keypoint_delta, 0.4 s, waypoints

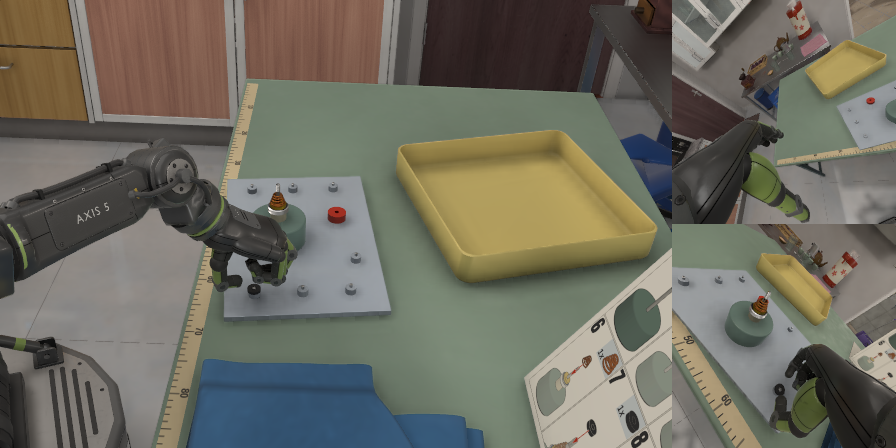R -82 647 751, 1 100 0, 93 -1 38, 16, tips 17 25 107, 17 69 108, 6 43 75, -10 41 66, -21 39 59. L -242 354 1132, 0 100 0, -93 0 -36, 96, tips 15 12 123, 21 -106 124, 4 -106 125, -13 -107 122, -28 -104 102. Base. Camera 674, 2 59 81, 100 -4 0

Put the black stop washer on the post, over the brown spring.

R500513500505499501497499498t500500500i500500500m500500500r500500499l499500500 L500500500500500500500500500 B500500500
